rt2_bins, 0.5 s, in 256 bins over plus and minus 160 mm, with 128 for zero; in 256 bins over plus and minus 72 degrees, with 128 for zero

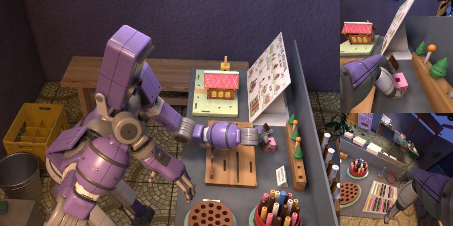R 417 -270 1284, 0 0 -100, 100 0 0, 96, tips 15 -12 123, 21 106 124, 4 106 125, -13 107 122. L 576 438 836, 51 26 -82, 46 -89 0, 27, tips 15 -17 124, 15 -75 126, 6 -44 74, -10 -40 66. Base. Camera 715 -905 2171, -31 68 -66, 92 39 -3

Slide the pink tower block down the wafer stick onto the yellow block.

0 128 128 128 128 128 128 0 128 128 128 128 128 128 128 128 128 128 128 128 127 129 146 128 128 128 229 128 121 127 129 135 127 128 128 124 128 128 124 128 128 128
